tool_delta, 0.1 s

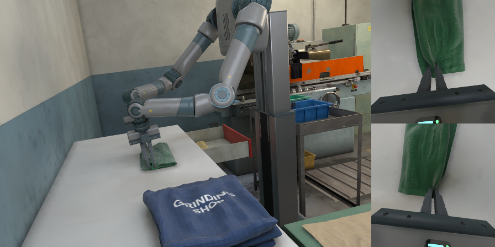R -265 433 1428, 11 99 -8, -97 9 -24, 8. L -201 446 1187, 6 99 12, 97 -9 23, 12. Base. Camera 1287, -3 23 97, 99 11 0

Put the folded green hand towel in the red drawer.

R500500500500500500497 L500501497500500500495 B500500500
